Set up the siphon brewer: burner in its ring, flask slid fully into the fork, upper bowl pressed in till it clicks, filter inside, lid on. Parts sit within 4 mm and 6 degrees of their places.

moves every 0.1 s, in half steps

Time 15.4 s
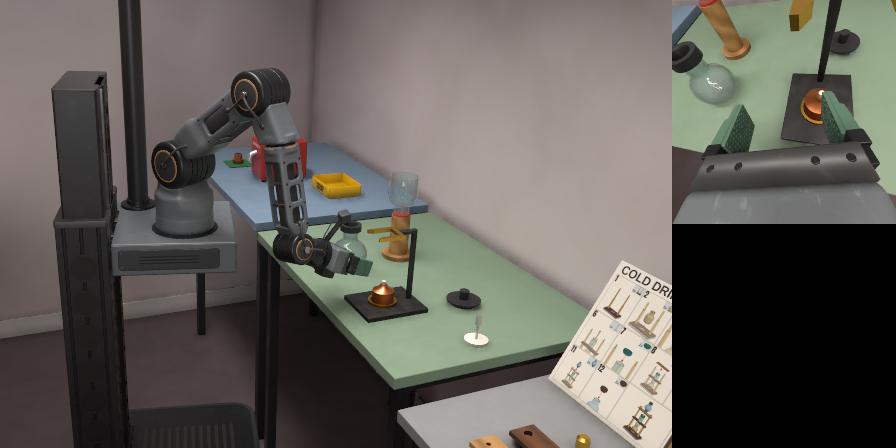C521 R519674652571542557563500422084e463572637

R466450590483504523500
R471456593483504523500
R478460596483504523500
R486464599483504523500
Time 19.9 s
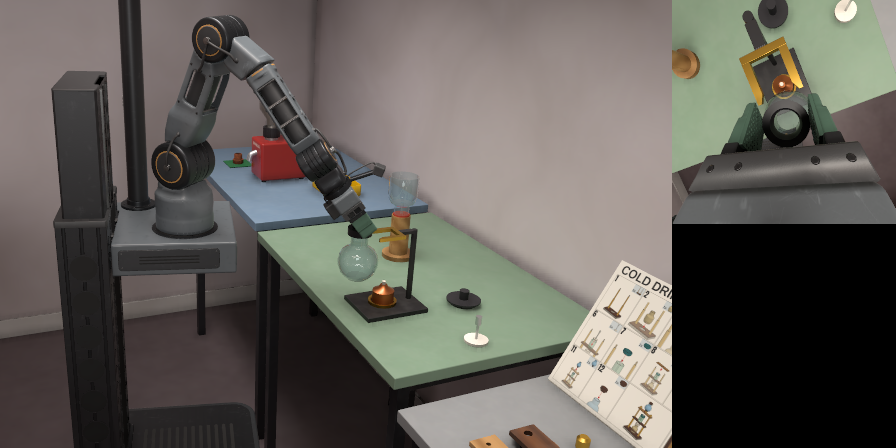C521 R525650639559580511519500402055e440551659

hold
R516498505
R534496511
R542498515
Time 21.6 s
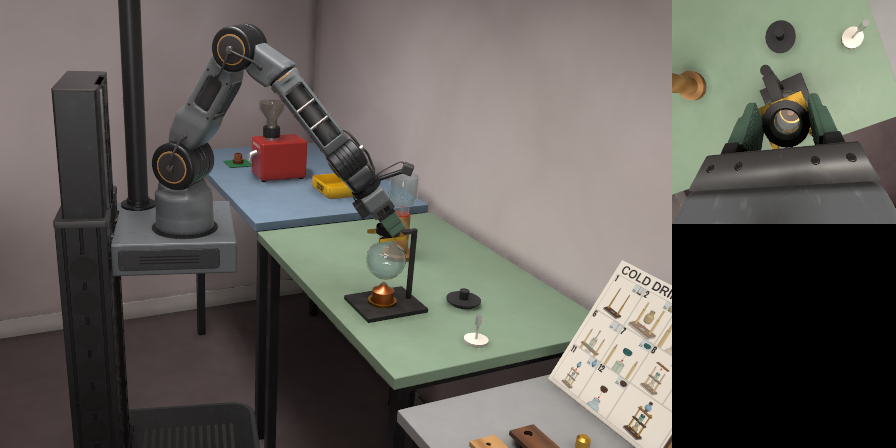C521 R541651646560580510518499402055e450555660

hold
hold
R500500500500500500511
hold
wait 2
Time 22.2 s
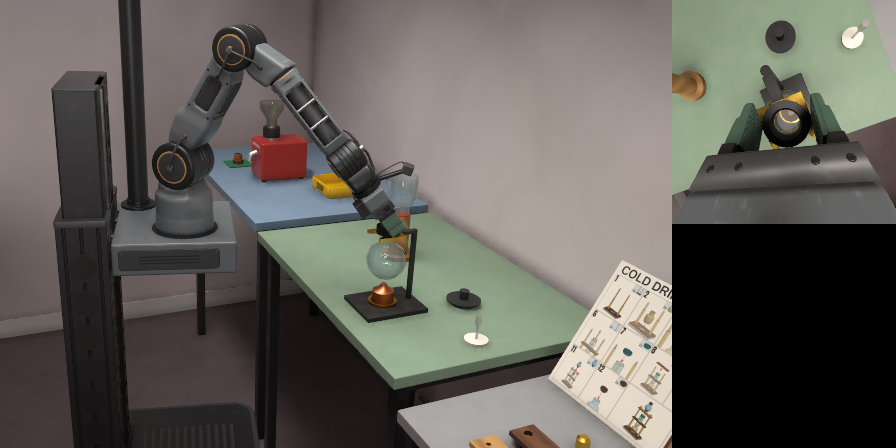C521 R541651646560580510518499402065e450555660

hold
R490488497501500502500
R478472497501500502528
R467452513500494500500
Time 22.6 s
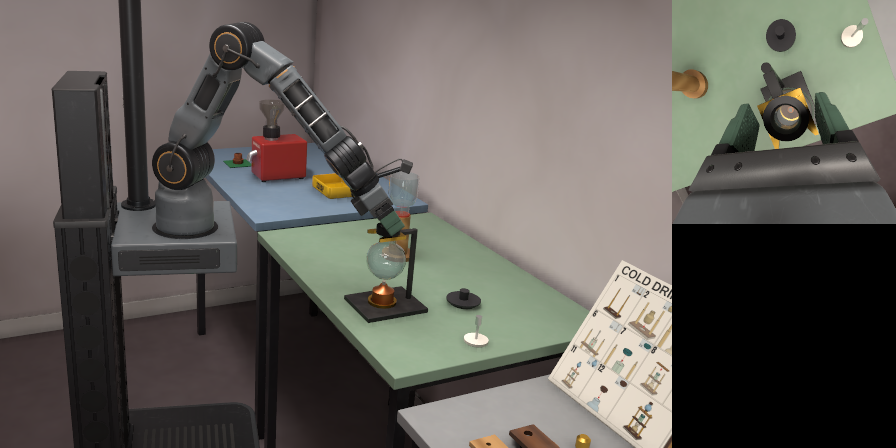C521 R539648645559580511519500402075e447554660

R465438537500488500500
R473440566502482499500
R486450589502480499500
R500462604502478499500
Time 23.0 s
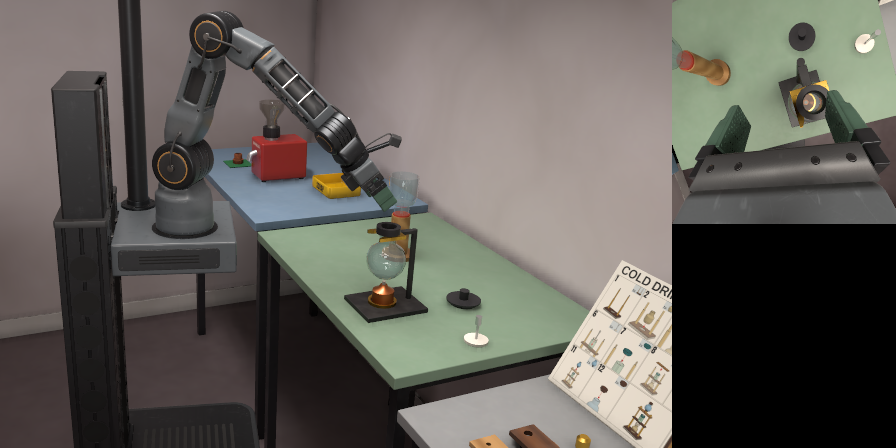C521 R534636658558579518529500404094e436549666

R510472611500476500500
R516482612502476499500
R521486612502478499500
R523492611502478499500
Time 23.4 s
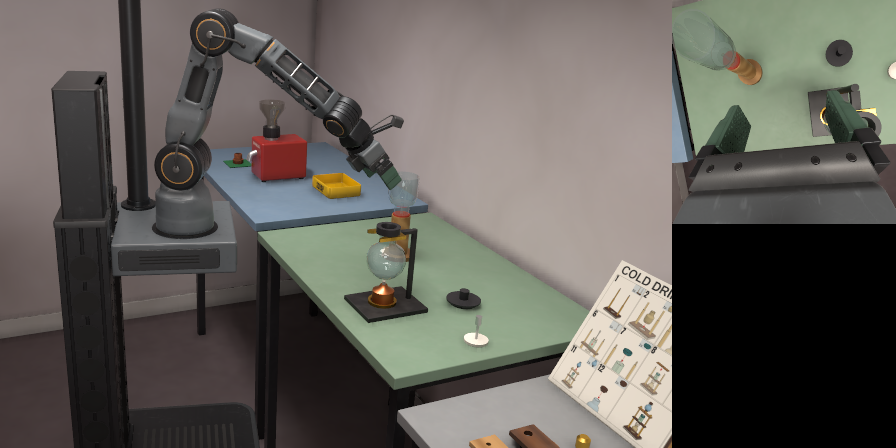C521 R536631681555579528545500411094e436549670

R523496611500476497500
R526500612502476499500
R527504610502476499500
R530514604502480499500
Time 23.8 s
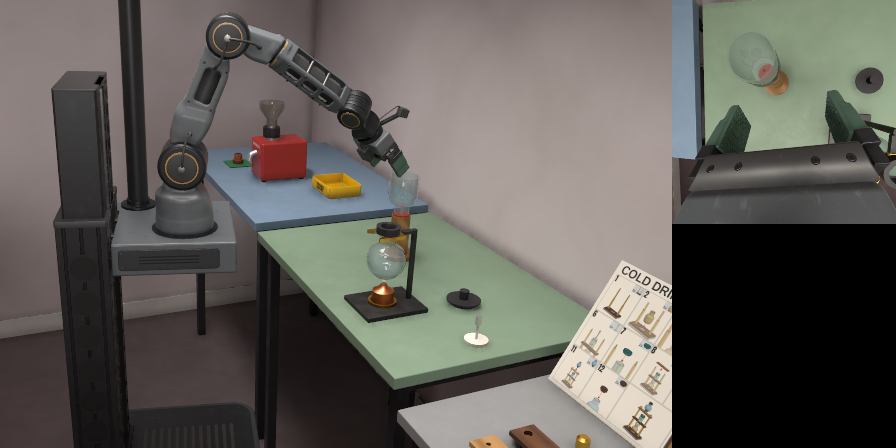C521 R541631704550578537559500419094e443551675

R532526594502484499500
R531532570502490499500
R526532540
R517522515
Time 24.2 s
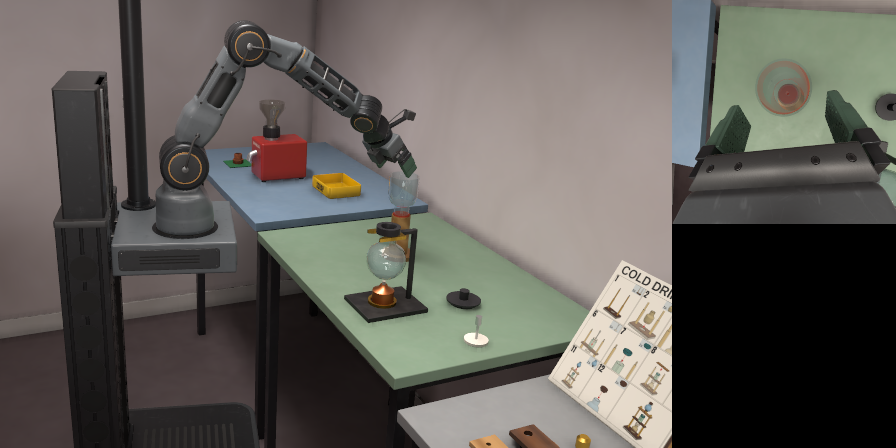C521 R547637720547578541565500424094e452556680

hold
hold
hold
R500500500
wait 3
R501500502
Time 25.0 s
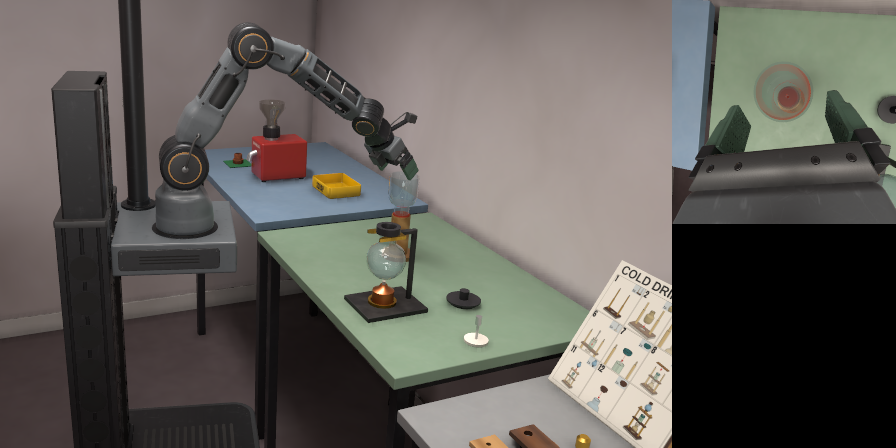C521 R548638720548578541565500424094e453556681

hold
hold
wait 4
R500500497
hold
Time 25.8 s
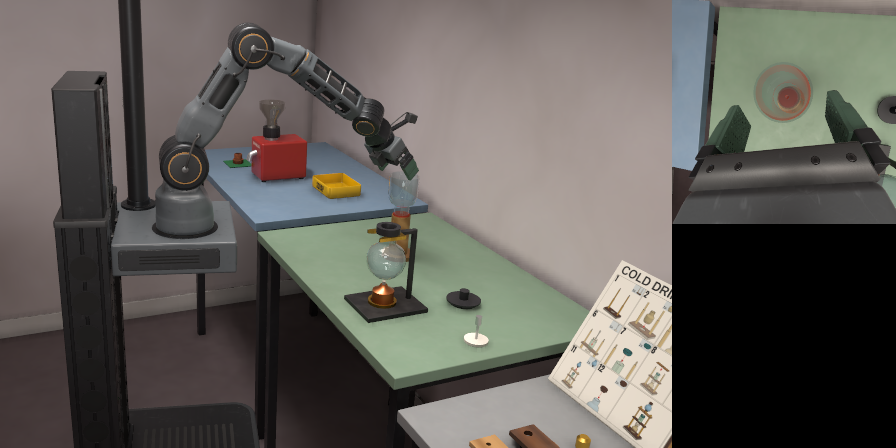C521 R548638720548578541565500424094e453556681

hold
hold
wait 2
R509516511
R518532519501498502500
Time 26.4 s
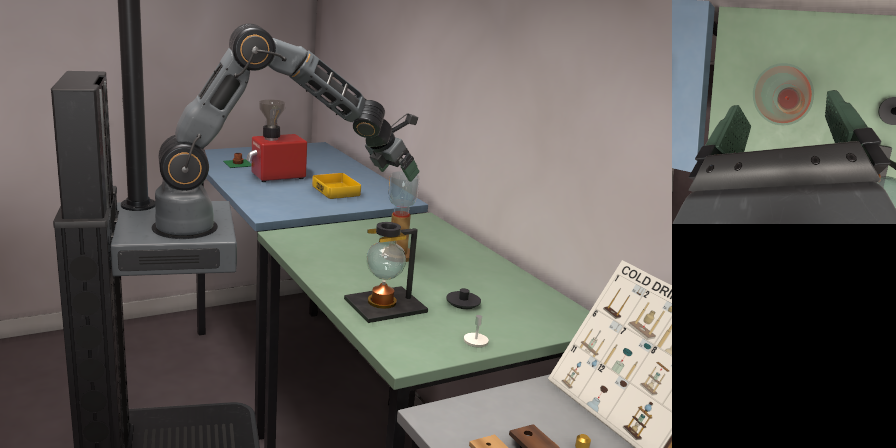C521 R549640721548578541565500424094e454557681

R523542523
R520540520500500500470
R518534517
R515528513
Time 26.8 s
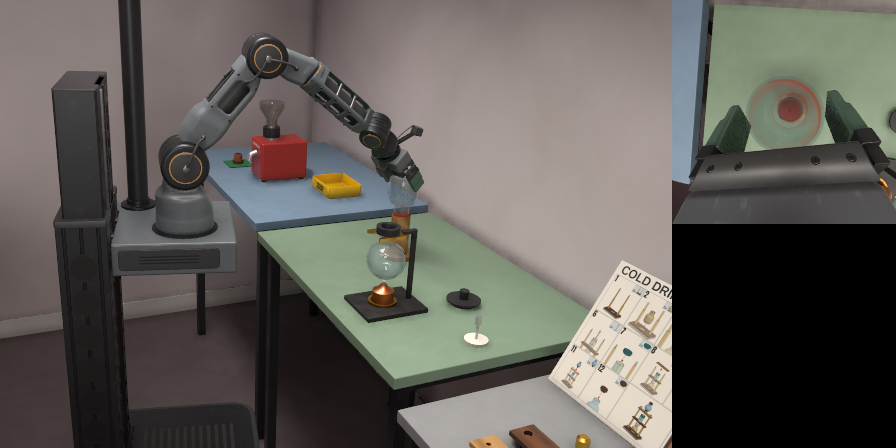C521 R554648725547578541566500425094e461562684

R509518508
hold
hold
hold
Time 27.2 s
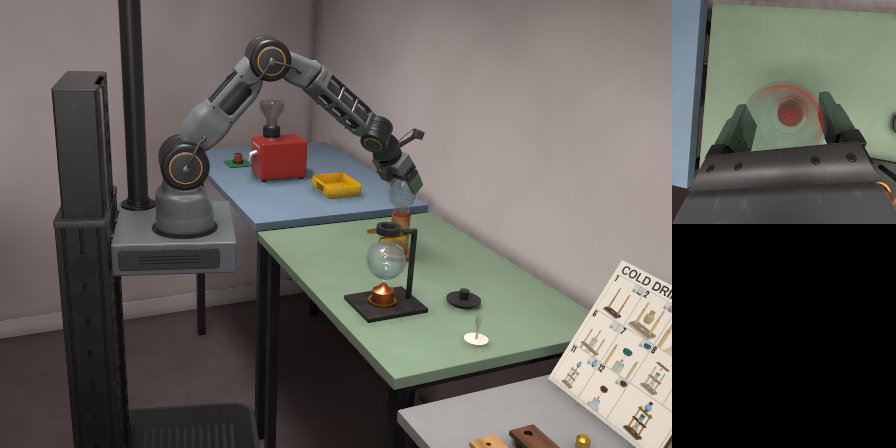C521 R554650726547578541566500425078e463564685

hold
R500478500
R500452500
R499420498
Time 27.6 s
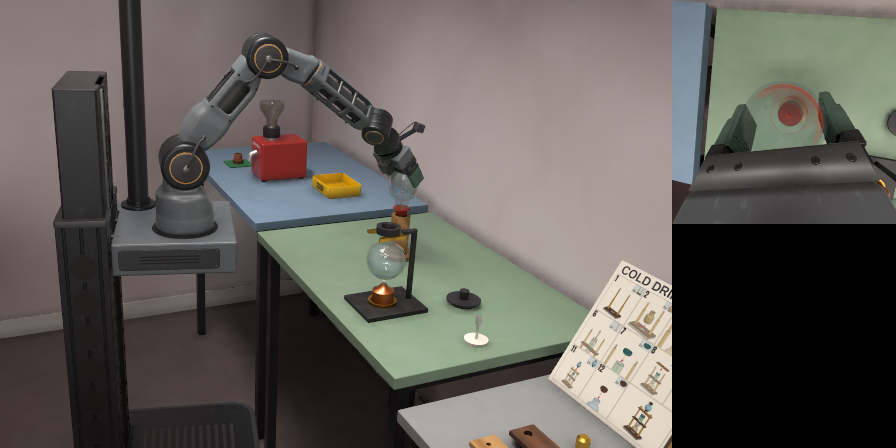C521 R554644726547578542566500425078e461562684

R499400498
R499388496
R497390490
R493402465500502500500
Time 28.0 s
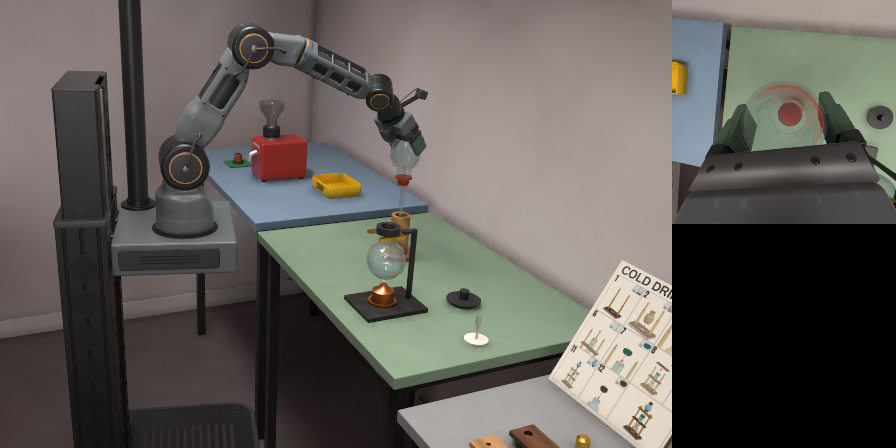C521 R554621725547578542566500425078e453557682

R487416437500506500500
R483430412502512499500
R480442402500518500500
R479454398500522500500
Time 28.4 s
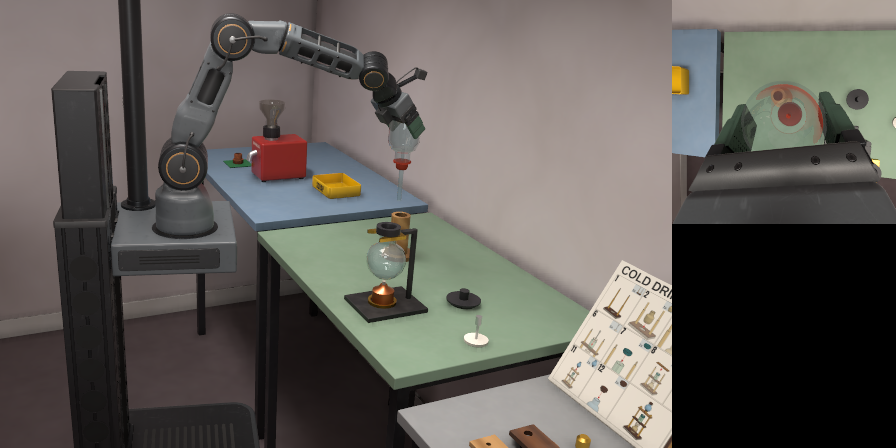C521 R550607706551578537558501419078e443551676

R479460395500524500500
R478468390500524500500
R477474389498524501500
R479480388498524501500
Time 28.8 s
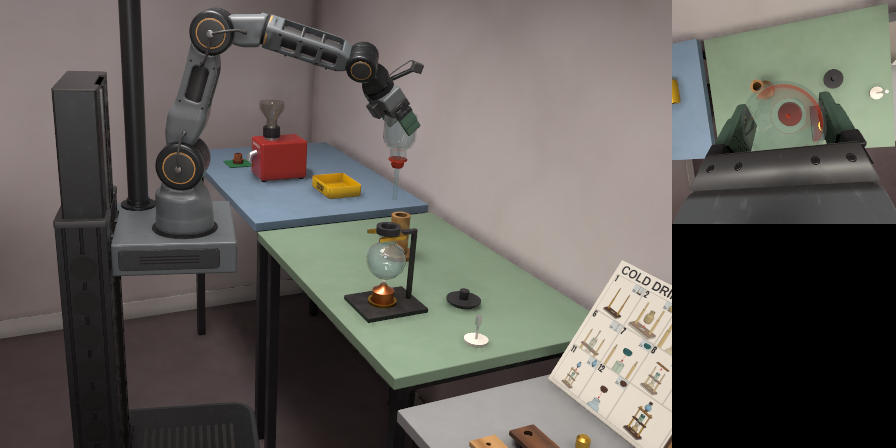C521 R546601686556578529545501411078e434548671

R480484386500524500500
R483488384500524500500
R485490385500526500500
R485494390497524500500
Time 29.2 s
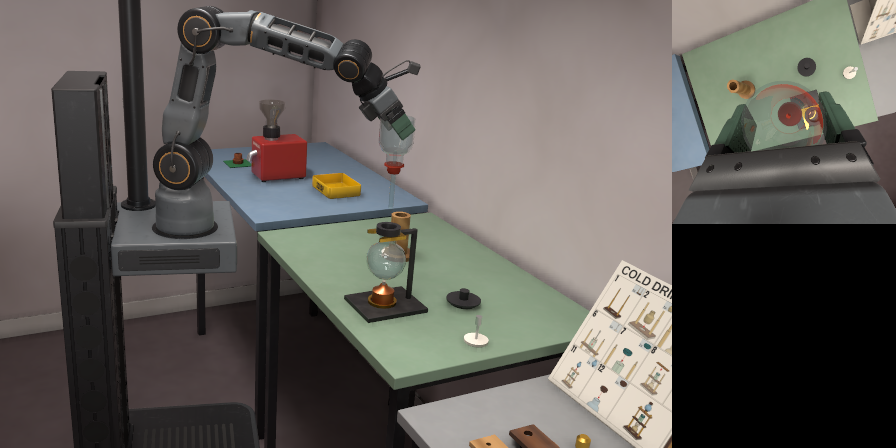C521 R542597659561578518527501404078e429547668

R486496397497520500500
R488506423500514500500
R494516454
R498514481
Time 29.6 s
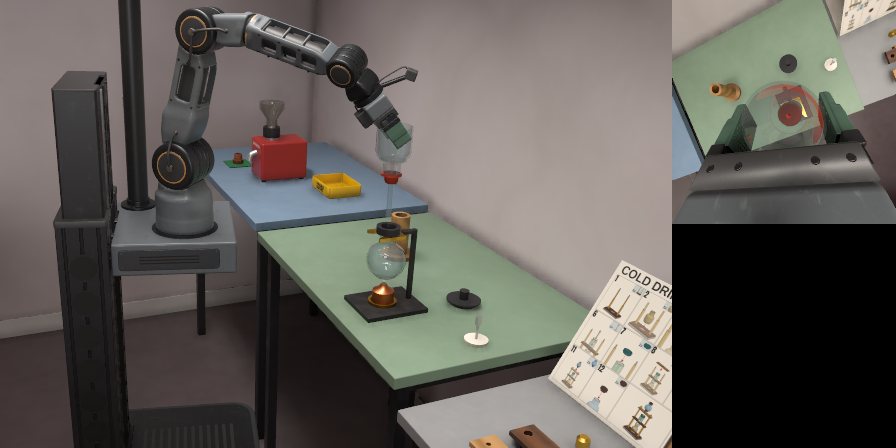C521 R540599645562578512519501402078e429547666

hold
hold
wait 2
R502520499
R502544499
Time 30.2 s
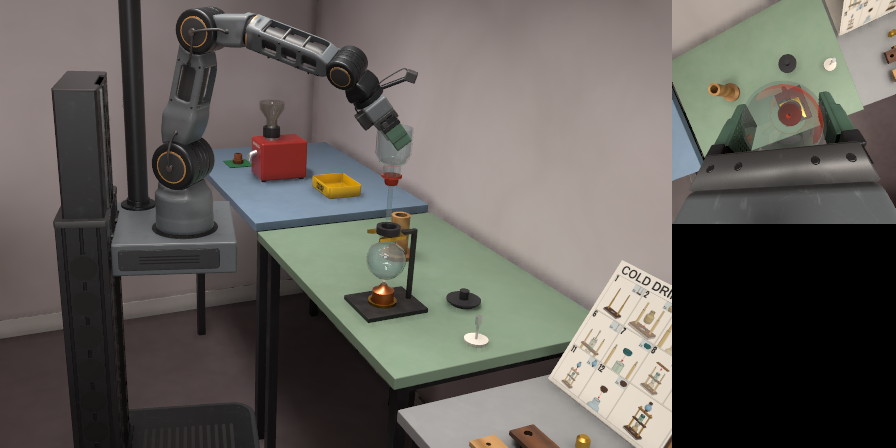C521 R540601645562578512519500402078e430548666

R503568500498500501500
R503578500
R500578500
R499570498
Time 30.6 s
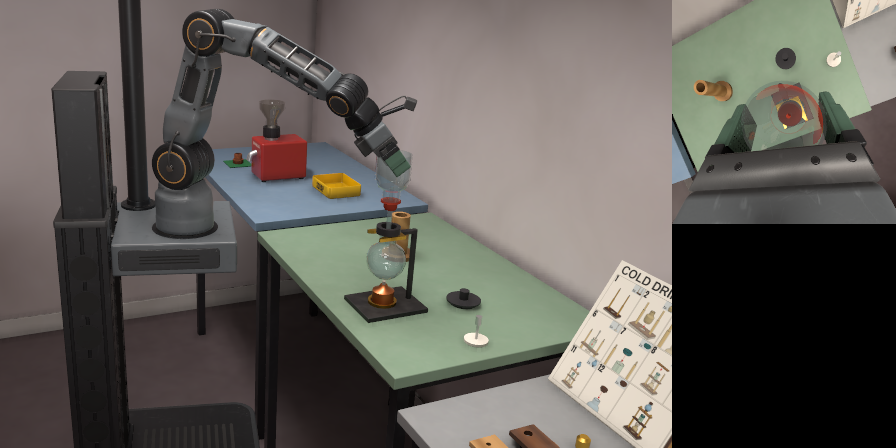C521 R540616645561578512519500402078e434548665

R499552498
R500540500
R498534501
R498532501
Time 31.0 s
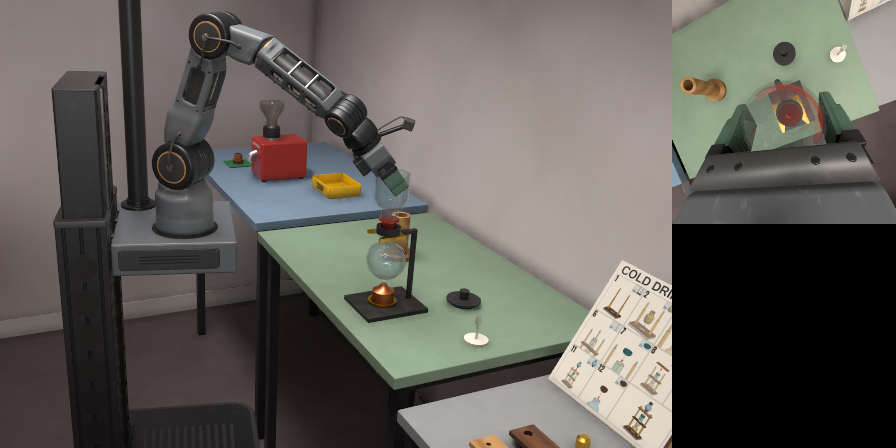C521 R540626645561578511519500402078e437549664

R500528500
R500526500
R500526500
R503534500
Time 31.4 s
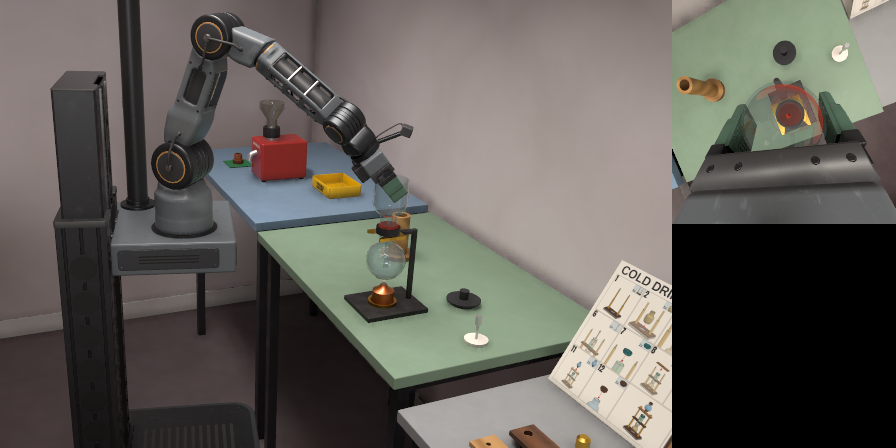C521 R540629645562577512518500402078e439550663

R503534500
R501534502498498501500
hold
hold
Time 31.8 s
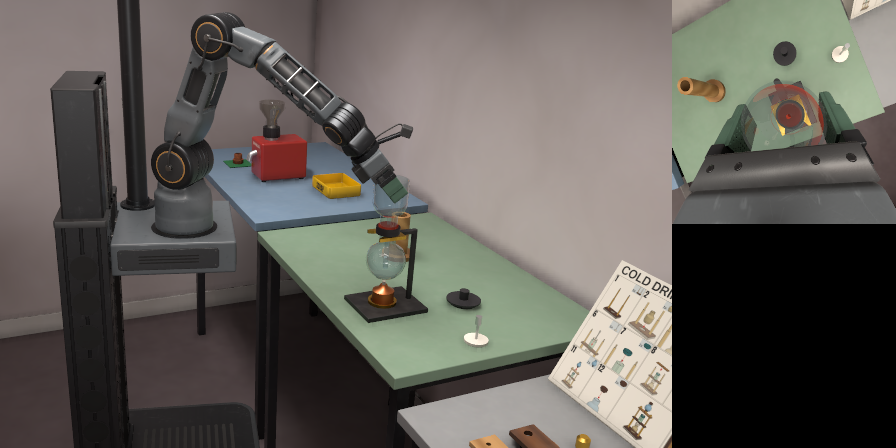C521 R540629645563577512518500402078e439550663

R503518500
R502506499498498504512
R502504499
hold
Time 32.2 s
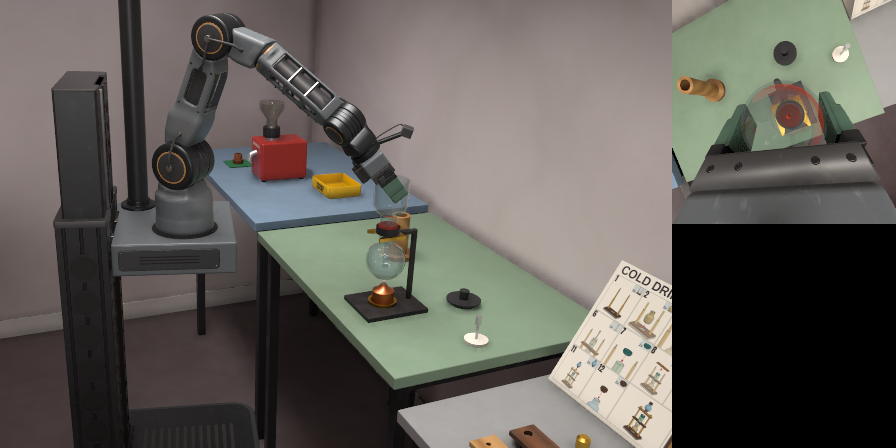C521 R540629645562577512519500402078e438550663

hold
hold
hold
R496498501
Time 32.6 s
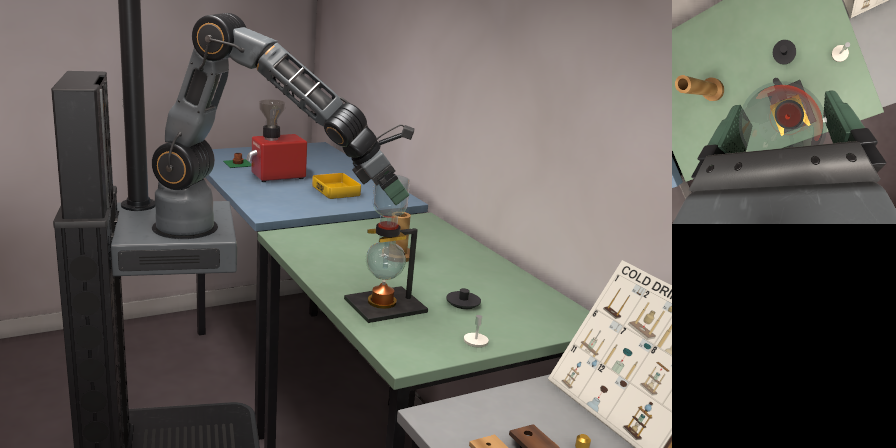C521 R540630645562578512519500402090e439550663

R479494496
R454488490
R425486482
R411490473500500500460
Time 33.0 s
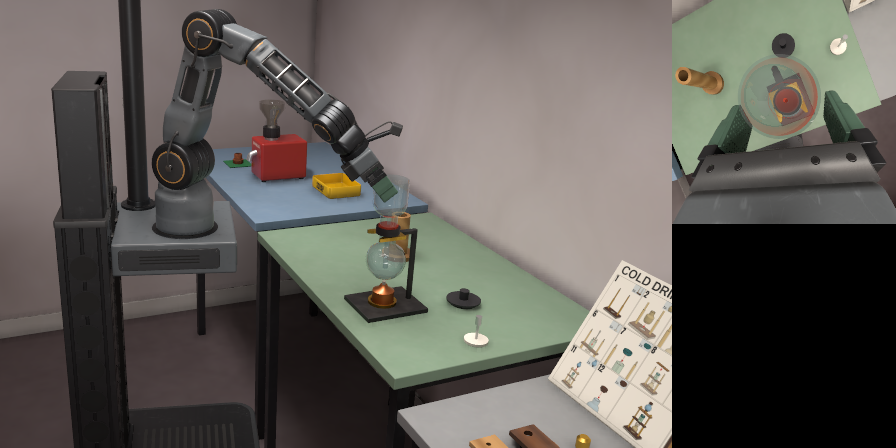C521 R534628644562578512519500402090e431548665

R424512450500500500460
R451538430500500503460
R489560417
R522568417500498500500
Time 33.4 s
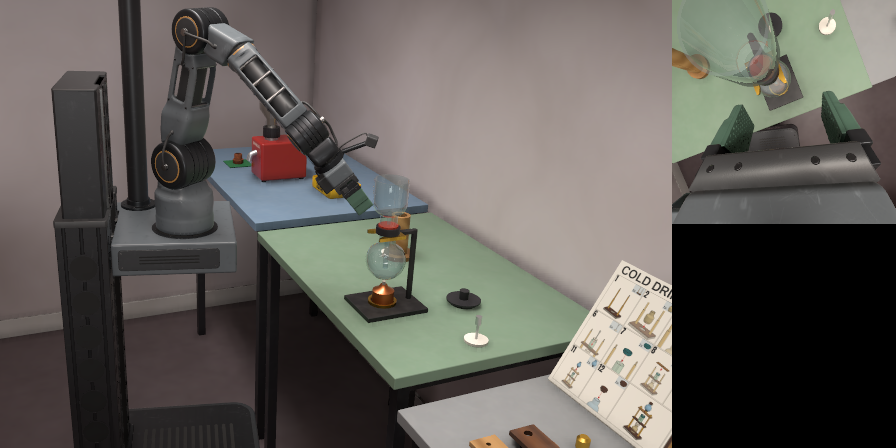C521 R521634630561578512519500402081e430548662

R552570430499498498464
R572568442
R584562455
R591558465
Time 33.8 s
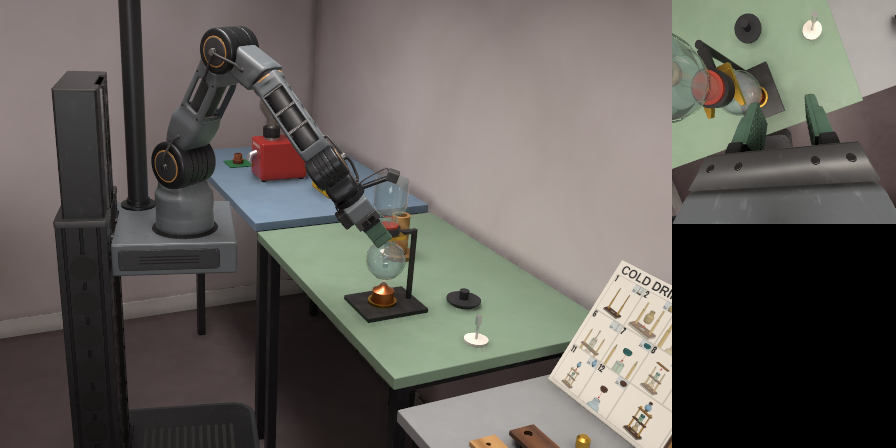C521 R534648617561578513520500402045e448557648

R598556470500502500500
R599556474
R603554476
R602552479
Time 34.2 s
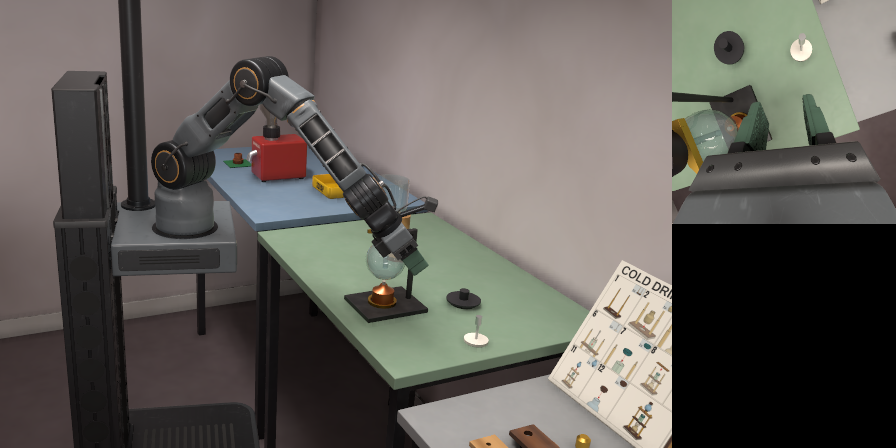C521 R554660611561578513520500402045e465572641

R604550480
R602552482
R599554487499502498500
R588554493
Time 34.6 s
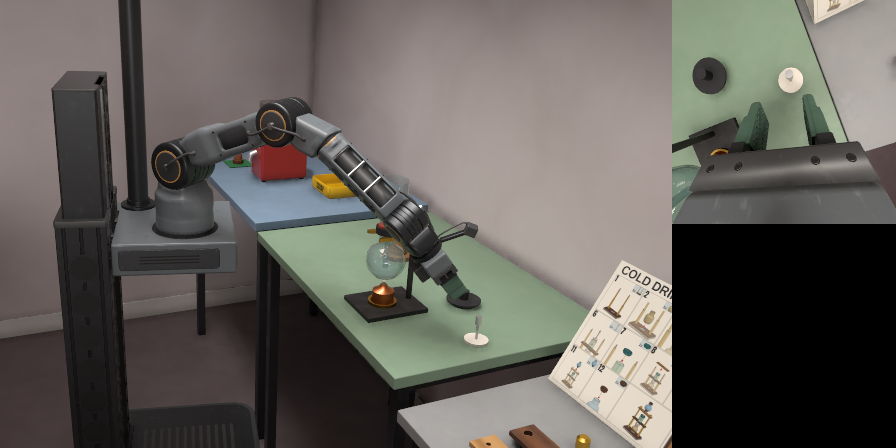C521 R573670607561578513520500402045e478593636

R566546500
R541534504
R521516504
hold
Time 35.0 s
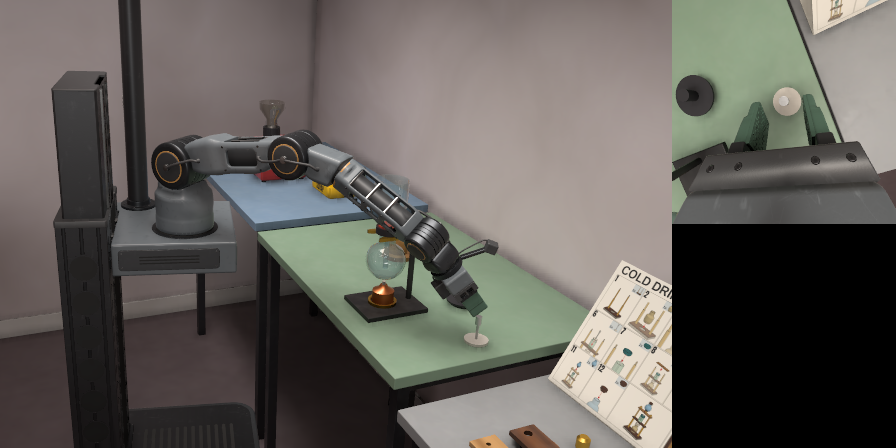C521 R585679607561578512519500402045e484608636

hold
hold
hold
R508510504
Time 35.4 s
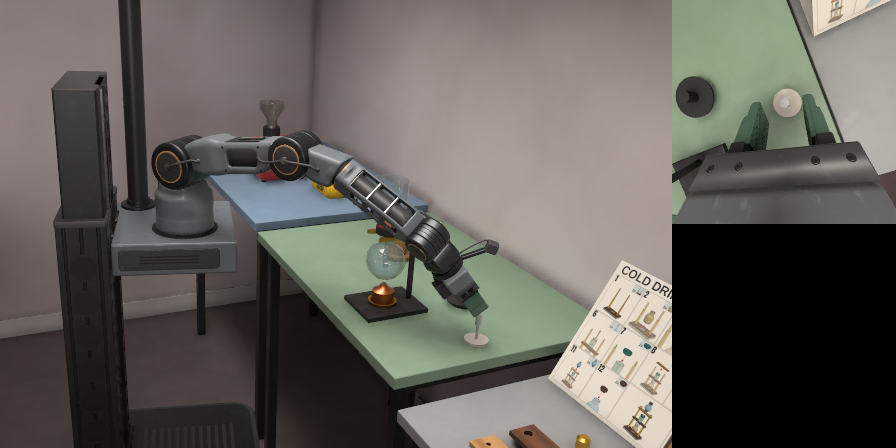C521 R585679607562578512519500402045e484608636

R516520505502500499500
R521528507
R521528507500500500460
R519524505500500500460
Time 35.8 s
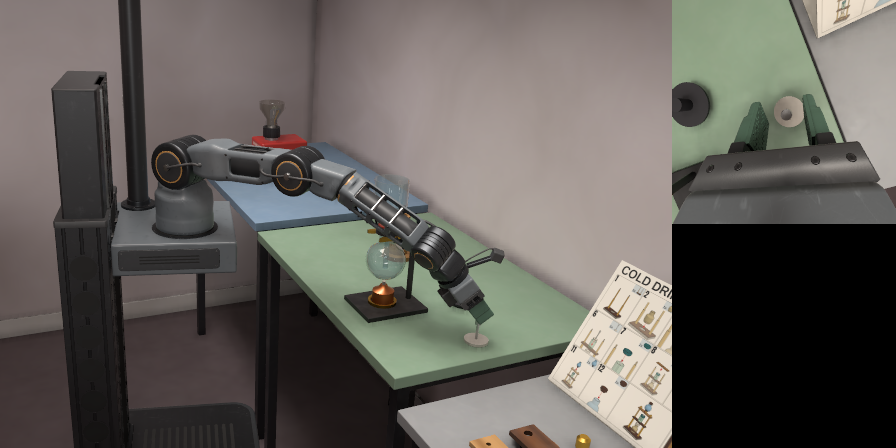C521 R589685609562578512519500402044e486616637

R514520502500500500460
R507510499499500498460
hold
hold
